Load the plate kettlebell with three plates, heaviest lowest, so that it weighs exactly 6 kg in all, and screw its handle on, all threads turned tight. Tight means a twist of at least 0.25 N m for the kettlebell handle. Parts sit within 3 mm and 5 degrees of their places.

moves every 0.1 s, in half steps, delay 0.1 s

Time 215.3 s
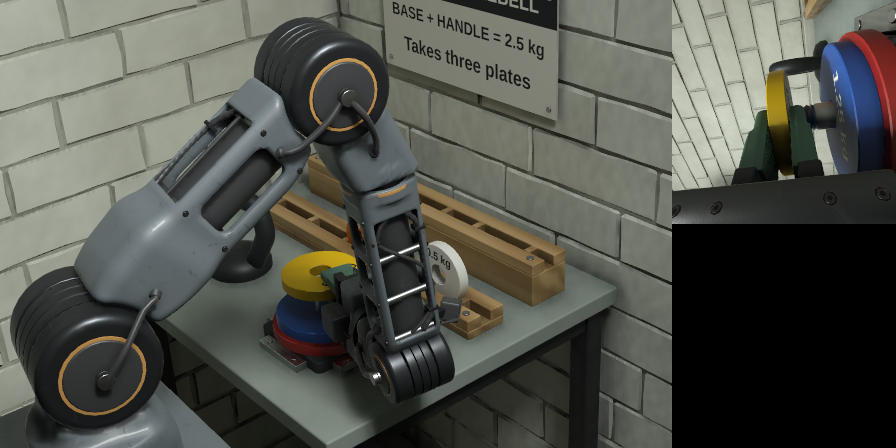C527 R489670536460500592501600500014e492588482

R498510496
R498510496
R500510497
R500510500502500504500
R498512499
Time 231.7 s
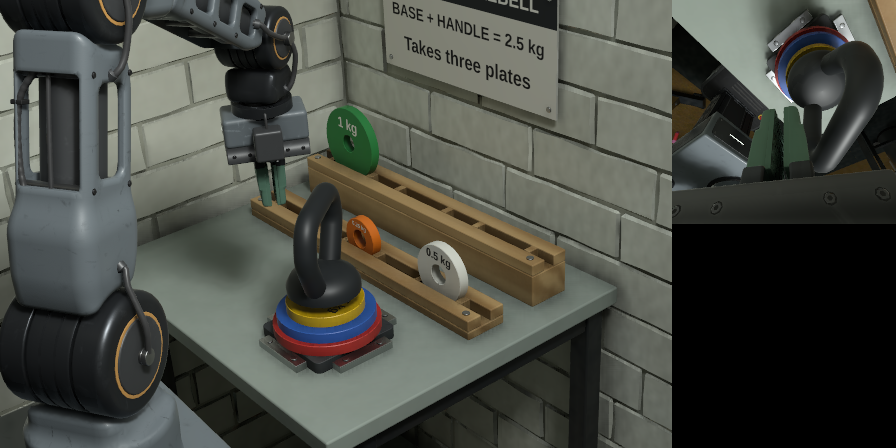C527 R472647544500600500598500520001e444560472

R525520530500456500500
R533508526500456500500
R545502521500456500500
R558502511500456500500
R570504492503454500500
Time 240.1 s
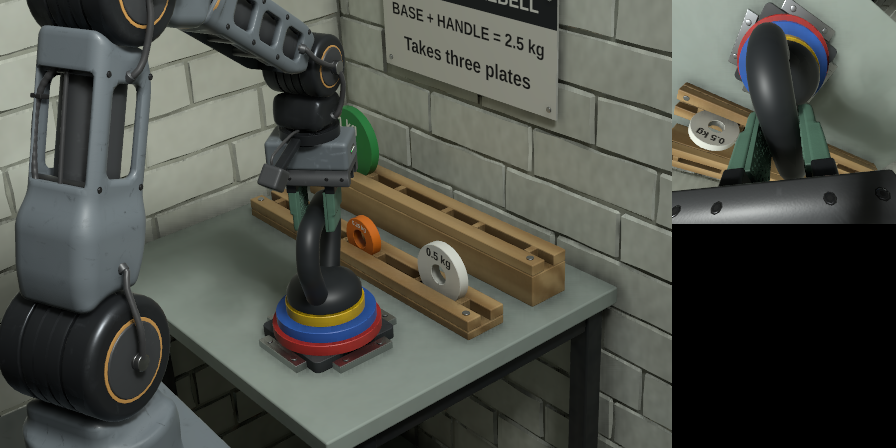C527 R485653539499600500402499521027e449561476

hold
R500502500
hold
hold
hold
R500502500500500500519
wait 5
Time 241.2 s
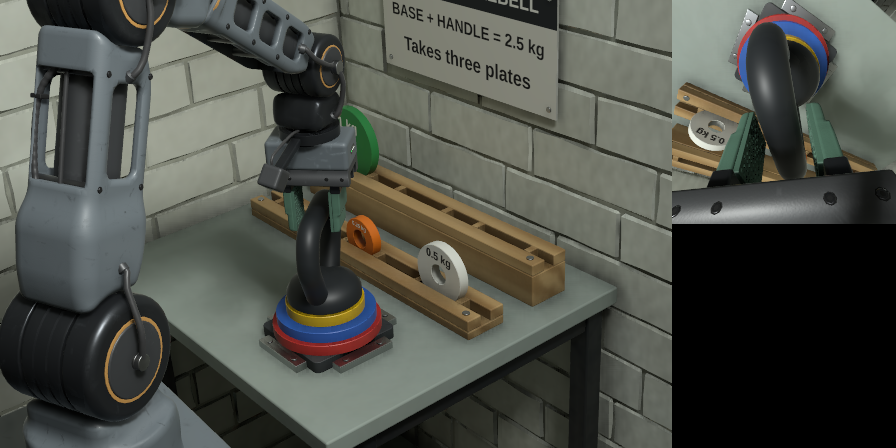C527 R485653539499600500402499521043e449561476

hold
hold
R502484504501506498514
R503464505501506498540
R503446500504502498540
R505434491509502495540
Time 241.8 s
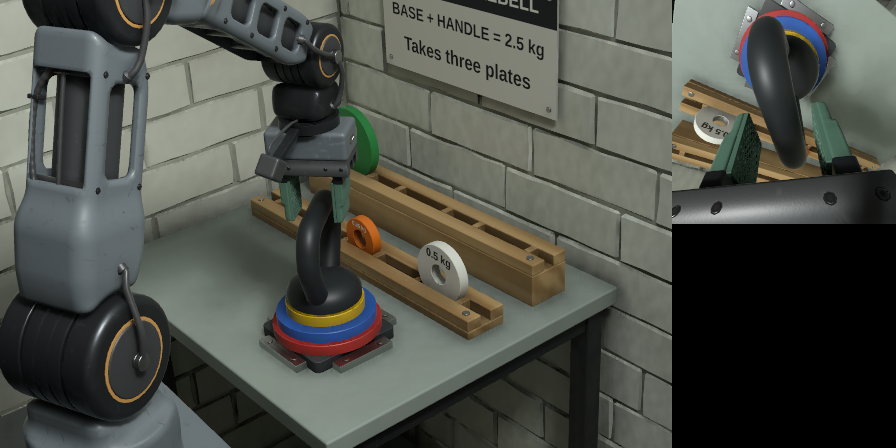C527 R485649539500600500403500524051e448561474

R510438475521500486534
R519448461533500478500
R524454455539500475500
R522460456539500475500
R516470467530500478500
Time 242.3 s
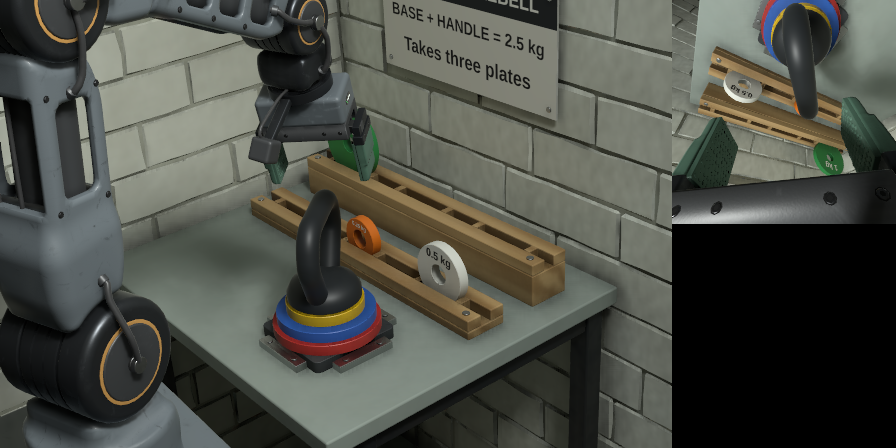C527 R489633532515596524404508525094e437557454

R510480478521500486500
R506492489511500493500
hold
hold
hold
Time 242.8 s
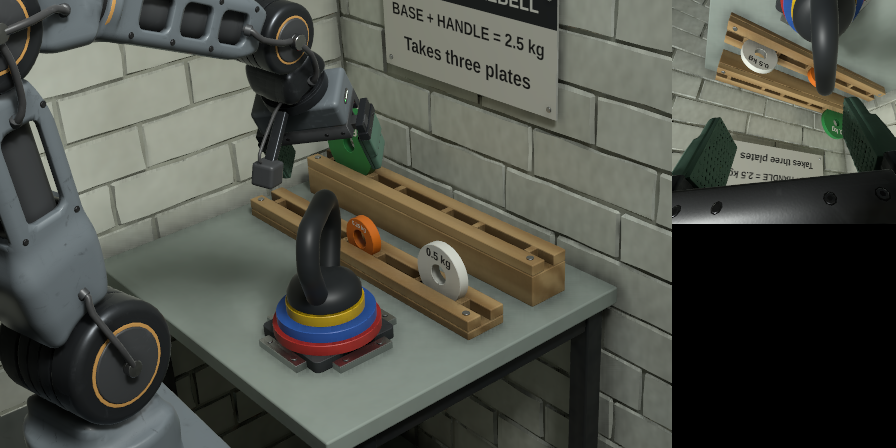C527 R492627527526588540405515527094e428558444

hold
hold
hold
hold
hold
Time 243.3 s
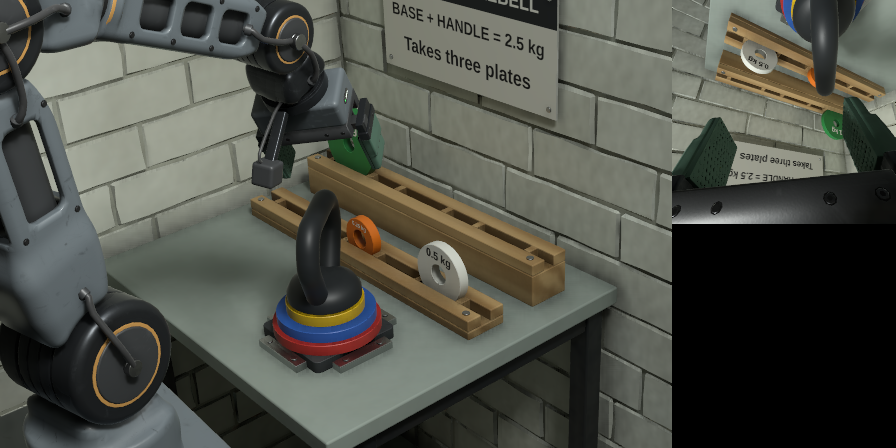C527 R492627527525588540405515527094e429558444

hold
hold
hold
hold
hold
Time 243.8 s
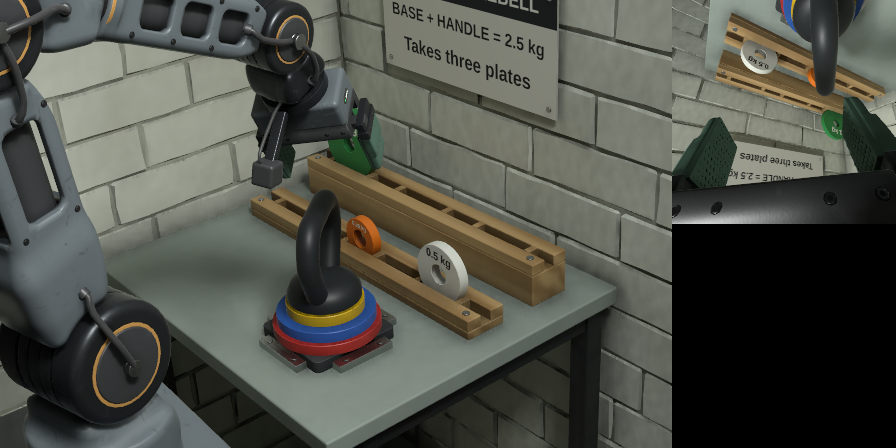C527 R492627527525588540405515527094e429558444

done
